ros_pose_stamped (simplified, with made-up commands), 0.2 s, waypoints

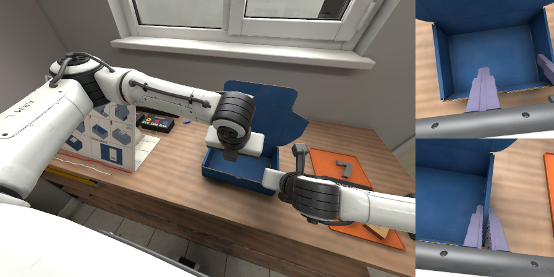R 464 -116 825, 63 0 -78, 0 -100 0, 8. L 446 35 889, 39 -5 -92, 0 -100 5, 0. Base. Camera 146 26 1271, 67 22 -71, 32 -95 0
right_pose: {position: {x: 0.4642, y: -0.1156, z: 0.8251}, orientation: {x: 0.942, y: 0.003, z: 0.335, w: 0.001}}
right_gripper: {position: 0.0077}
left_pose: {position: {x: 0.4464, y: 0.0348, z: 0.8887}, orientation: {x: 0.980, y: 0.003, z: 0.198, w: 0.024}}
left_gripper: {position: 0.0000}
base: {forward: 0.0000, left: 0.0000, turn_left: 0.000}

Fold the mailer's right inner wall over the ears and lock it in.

right_pose: {position: {x: 0.4641, y: -0.1163, z: 0.8205}, orientation: {x: 0.945, y: 0.002, z: 0.327, w: -0.002}}
right_gripper: {position: 0.0041}
left_pose: {position: {x: 0.4685, y: -0.0138, z: 0.8892}, orientation: {x: 0.990, y: -0.001, z: 0.131, w: 0.043}}
base: {forward: 0.0002, left: 0.0000, turn_left: 0.000}
